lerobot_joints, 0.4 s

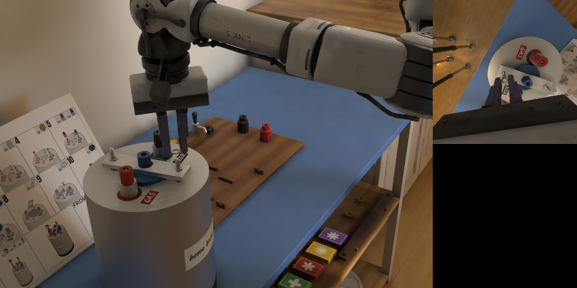R joints -95 103 80 102 75 97 47, 598 331 325, -1 0 -100, 82 57 -1, 15. Torso joints 630. Base. Camera 215 1001 776, 36 -78 -51, -92 -39 -5
{"j1.pos": -95.4, "j2.pos": 103.5, "j3.pos": 80.4, "j4.pos": 102.0, "j5.pos": 74.7, "j6.pos": 96.7, "j7.pos": 46.5, "grip.pos": 14, "t1.pos": 629.8, "forward.pos": 0.0, "left.pos": 0.0, "turn_left.pos": 0.0}

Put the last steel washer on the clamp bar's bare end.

{"j1.pos": -95.6, "j2.pos": 103.3, "j3.pos": 80.7, "j4.pos": 102.5, "j5.pos": 75.0, "j6.pos": 96.4, "j7.pos": 46.3, "grip.pos": 11, "t1.pos": 629.8, "forward.pos": -0.2, "left.pos": 0.1, "turn_left.pos": 0.0}
